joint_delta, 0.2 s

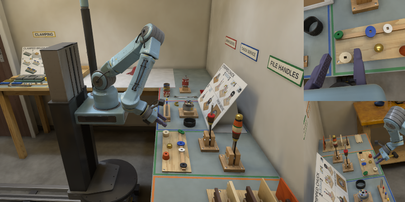R joints 18 49 -48 133 -37 -93 -126, 417 -299 95, 79 2 -62, 3 -100 0, 48. Torso joints 514. Base. Camera 419 -1148 592, -6 91 -41, 100 6 -2

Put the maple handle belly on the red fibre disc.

R527519525553554466453500 B500500500
